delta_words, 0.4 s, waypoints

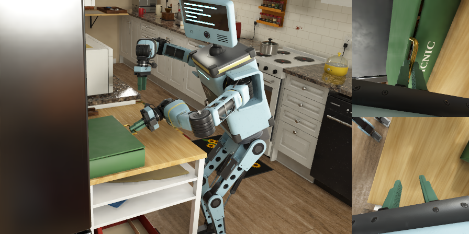R -149 675 1997, 1 98 -22, -41 -19 -89, 39. L -159 753 1614, -80 41 -45, 35 91 21, 8. Base. Camera 848, 2 39 92, 100 -6 0

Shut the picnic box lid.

R right 0 L left 2 down 5 near 1 tipaway 0 close 1 B500500500
